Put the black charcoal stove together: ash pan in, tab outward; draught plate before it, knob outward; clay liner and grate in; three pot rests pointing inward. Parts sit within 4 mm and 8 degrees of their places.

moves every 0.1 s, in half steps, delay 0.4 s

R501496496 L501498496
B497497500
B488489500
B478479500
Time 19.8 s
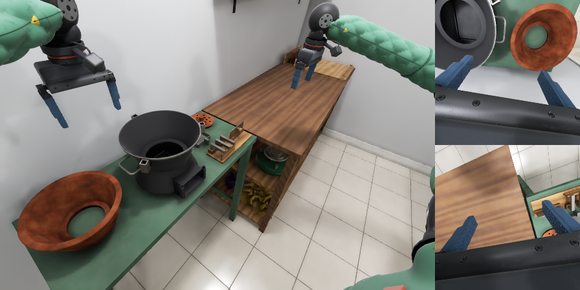C541 R588576434500600500429500429110e703556395 L429568351500600500430500429110e414532227

L511490497 B468470501
B462463501
B459461500
B459461500
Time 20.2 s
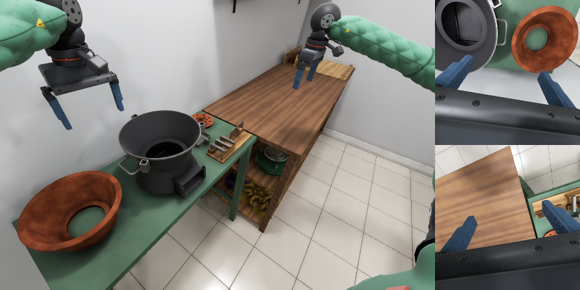C541 R594576434501600500429500429110e710557394 L434569351500600500430500429110e421532227

B463465500
B471473500
B480481499
hold
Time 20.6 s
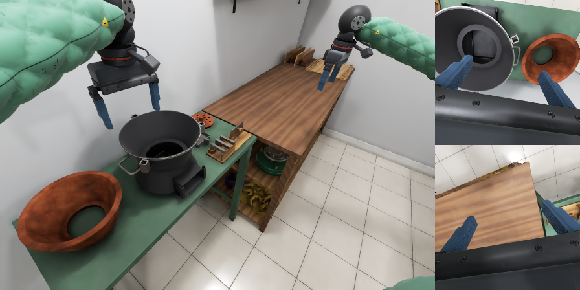C541 R619576434500600500430500429110e733557394 L460567350499600500430499429110e445532226

hold
hold
hold
hold
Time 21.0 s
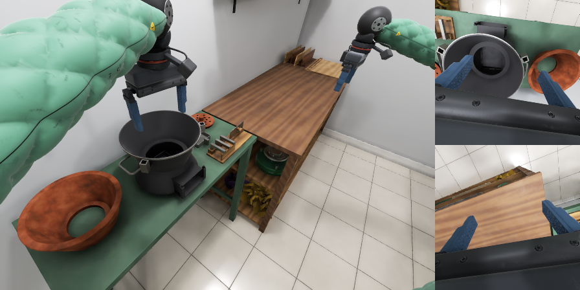C541 R630576433500600500430500429110e744555394 L471567350500600500430499429110e456532225

hold
hold
hold
R495498496500500500460 L497500497500500500460
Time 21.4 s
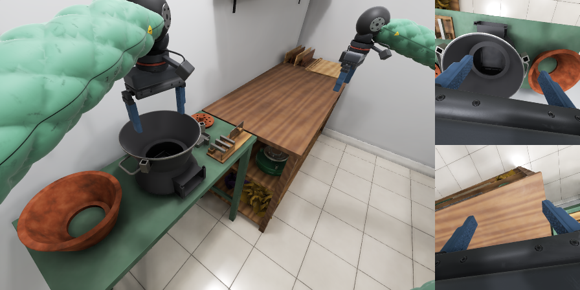C541 R630576434500600500430500429110e745557394 L471568350500600500430500429110e456532226

R479504494501500502460 L490502493500500500460
R457512492505498504460e472486517 L480508488500500500460
R429520488507498506460 L466518482500498500466
R408528487508498508460 L455526477
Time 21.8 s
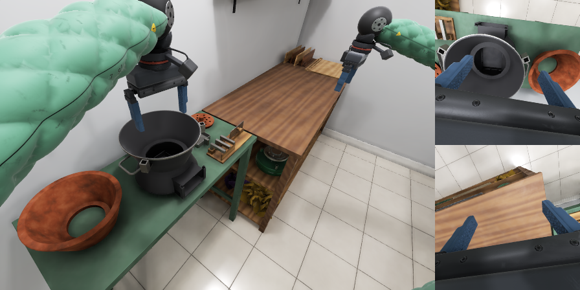C541 R630576434500600500430500429110e745556394 L471568350500600500430500429110e456532226

R398530486508498508462 L445530474502496501500
R396530485508498508500e430450528 L441530473
R398530486509496511500e428452526 L441530473500496500500
R398530486509496511500e424458526 L443530474
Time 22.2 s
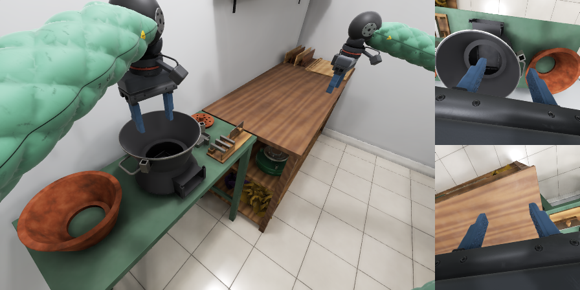C541 R616581432496600504430500428062e738552398 L464572348500600499430499428068e455535222

R397530488509498511500e418460527 L443530474500498500500
R397530488509498511500e414464526 L442532471500496500500
R398530486509498511500e412470525 L441532473
R396530485509496511500e406472525 L439532472502496501500
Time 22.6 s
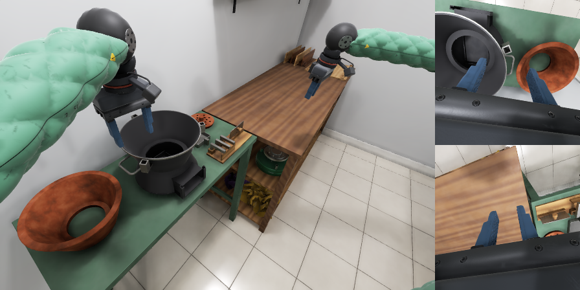C541 R594588430490599510432500427032e724542403 L451579343500600500432500427068e452540217

R396530487507496510500e402476524 L441532473
R396532487507498510500e398478521 L442532471500496500500
R396532485509498511500 L441532473
R396530485509498511500 L439530472500496500500
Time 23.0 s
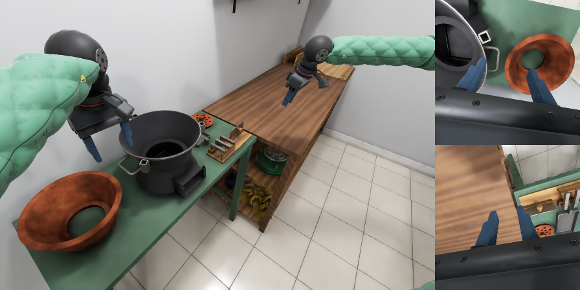C541 R575595428484598515433500426032e712537406 L440585338500600500434500425068e451543213

R397528488509498511500 L441532473e496518499
R396530487509496511500 L441534473502496501500
R397530488509496511500e390498508 L447536475
R397530488509498511500e388502506 L451544476499498502500
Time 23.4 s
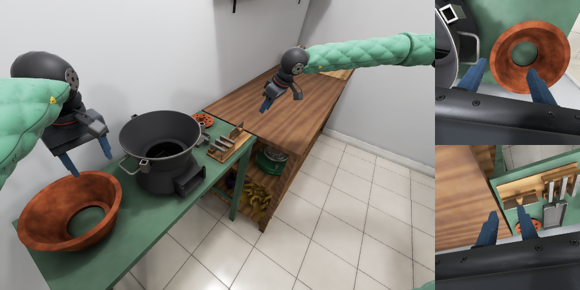C541 R550603425477595520435500424032e689532411 L426594332501600500436500423068e449549208

R397528488509498511500e389510504 L459552482499498502500
R397530488507496510500e392512501 L469558485
R401536489507496510500 L478558490
R409544491507498510500 L490550493
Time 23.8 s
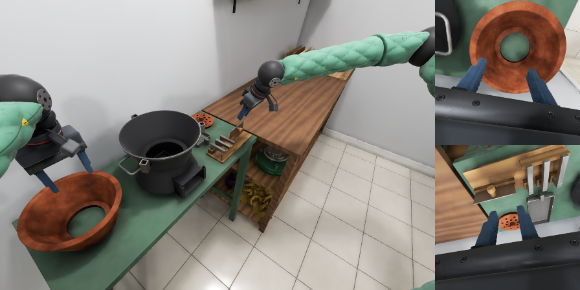C541 R527611423470592526436500423032e668531412 L413603327500600500437500422068e448552204

R424562491506500508500 L497538495
R443572494505500505500 L502522499
R467564499e437542501 L504510501
R485546500e458530501
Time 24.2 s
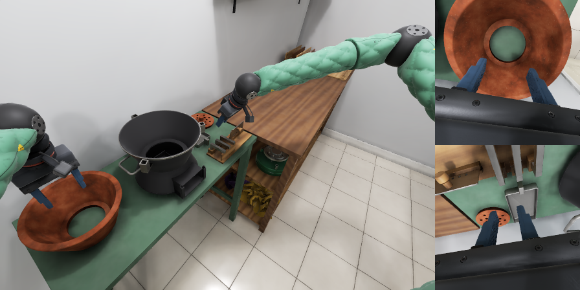C541 R506620420463588529438500421032e648533412 L408615325500600500438500422068e447558203

R496522501501500502500 L504494499500498500500
R501504498
hold
hold
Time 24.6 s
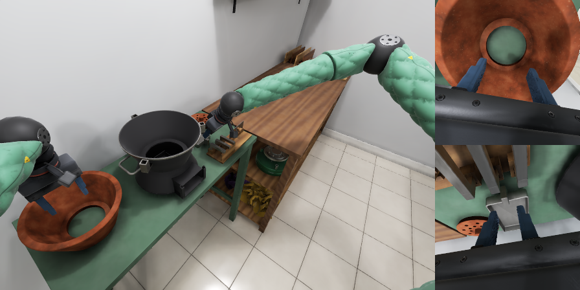C541 R497634419462587531438501422032e637539412 L408619325500600500438500422068e446560203

hold
hold
R504496501 L504494501
R508494502 L506492502
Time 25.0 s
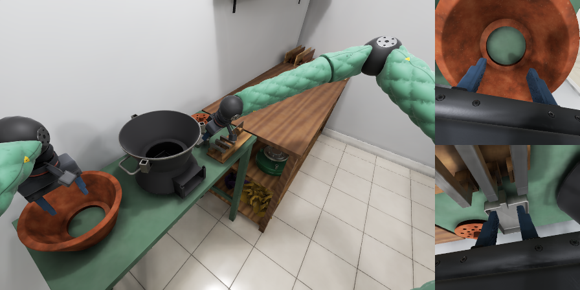C541 R497634419461587531438500421032e637540412 L408619324500600500438500421068e446560203

L508492502
hold
hold
hold
R501508502495500495500
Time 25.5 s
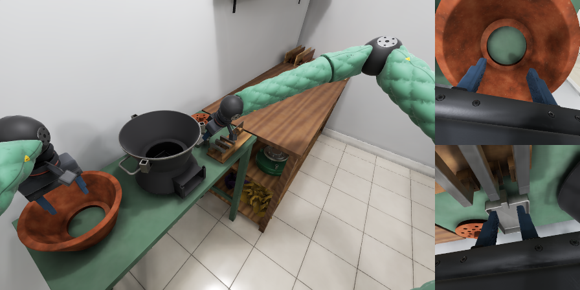C541 R497634419461587531438500421032e638540412 L408619325500600500438500421068e446559203

R498522506492500492500
R499538504494498492500
R501546502497498495500
R504540501
R504526501498500499468
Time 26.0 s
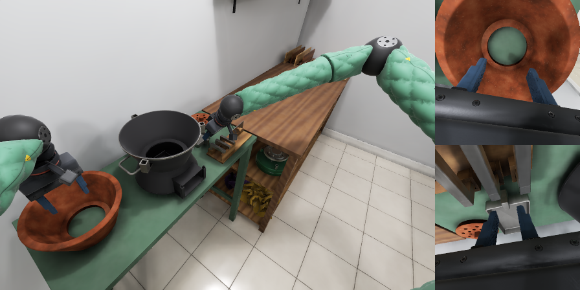C541 R497635420462587530438500421032e637540412 L408619325500600500438500421068e446559203

R504510499 L502496499
R502498499e482508497
hold
hold
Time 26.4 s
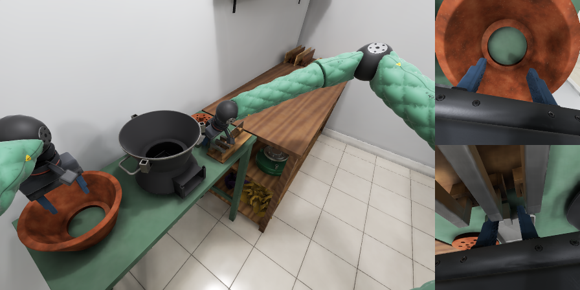C541 R497645420466590527439500421032e633546413 L408619325500600500438500421068e446559203

hold
hold
hold
hold
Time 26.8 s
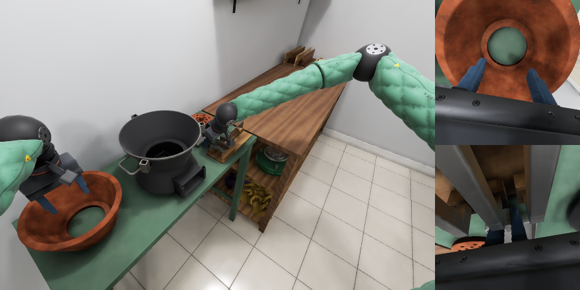C541 R497646420466590526439500421012e633545413 L408619325500600500438500421068e446559203

hold
hold
R502496499501500502500
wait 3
R502470501
R504442499
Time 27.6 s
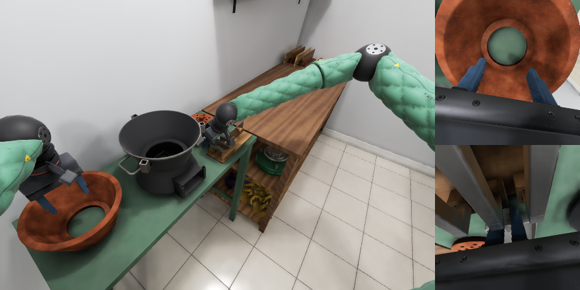C541 R497646420466590526439500421012e633545413 L408619325500600500438500421068e446559203

R507412496
R513400489e510466493
R530410473e523464494
R549436458500498500500e534472497
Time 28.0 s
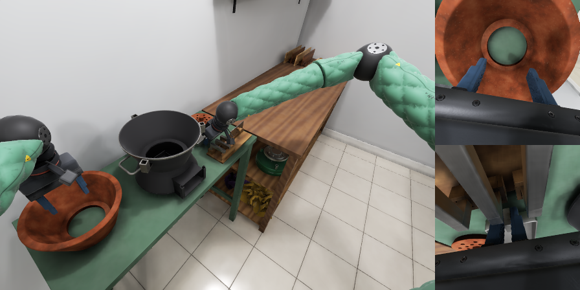C541 R497640420466590527439500421012e634543413 L408619325500600500438500421068e446559203

R568468442500496500500e545484502
R580486429500494500500e551490504
R584496422500494500500e549492503
R582498417500496500500
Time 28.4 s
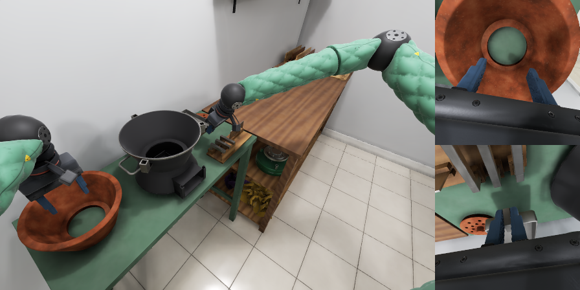C541 R503623415465590527439500421012e643534411 L408619325500600500438500421068e446559203

R575500411500496500500
R570502407500494500500e527500501
R563504403500494500500e515496500
R557502400500494500500e504496499
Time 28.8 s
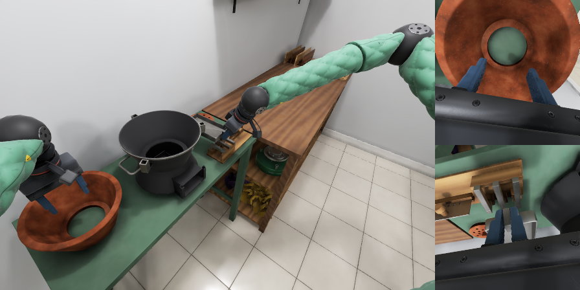C541 R519621399465590526442500419012e656530412 L408619325500600500438500421068e446560203

R548502395e488496499
R543504392499496502500e476492495
R535508389498494501500e460490493
R528512392498494499500
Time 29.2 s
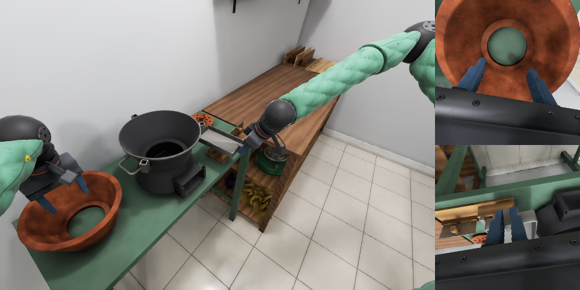C541 R531622381464590525445501417012e661529411 L408619325500600500438500421068e446560203

R514524392500496500500
R497536393500496500500
R474546408e380516485
R465552419499498502500e375524479
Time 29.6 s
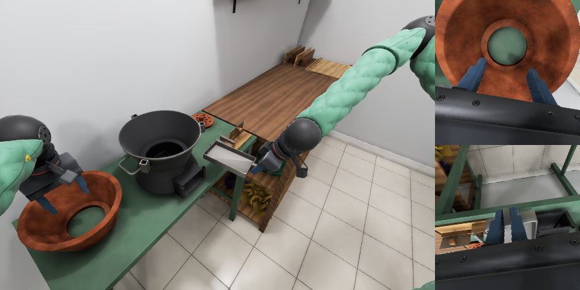C541 R540624356463590522448500415012e656525410 L408619325500600500438500421068e446559204

R463544440
R471532463
R488514484
R499500496
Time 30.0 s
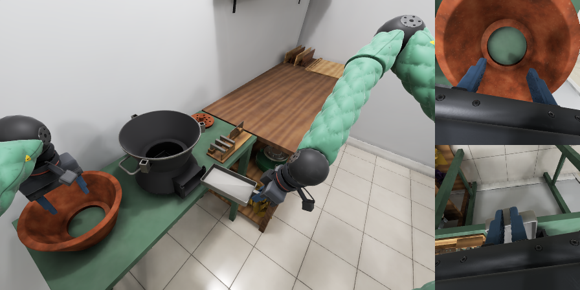C541 R537632338463590522449500414012e638526407 L408619325500600500438500421068e446560204

hold
hold
hold
hold
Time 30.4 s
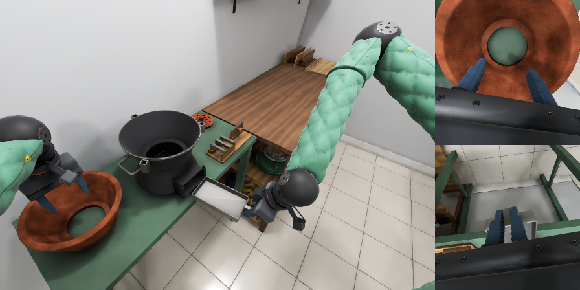C541 R532639331462590522450500414012e623530405 L408619325500600500438500421068e447559204

R502498501
R502498501
hold
hold
